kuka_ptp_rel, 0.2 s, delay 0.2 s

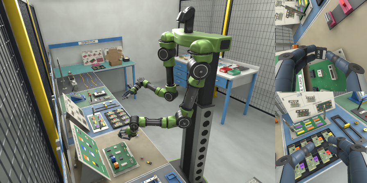R joints 55 -14 119 64 -95 39, 439 -429 1073, 80 -18 -57, -23 -97 0, 30, tips 0 -24 145, 12 23 146, -12 23 146. L joints -20 4 88 14 -84 -14, 553 -25 934, 58 -54 -61, -60 23 -77, 19, tips 0 17 144, 12 -19 146, -12 -19 146. Torso joints 780. Base. Camera 701 1094 1866, -23 -87 -43, -96 28 -5

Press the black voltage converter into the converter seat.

R: GRIP(30.0)
L: PTP_REL {A1 1.44, A2 2.79, A3 -2.66, A4 -4.74, A5 4.21, A6 -17.91}
L: GRIP(4.5)
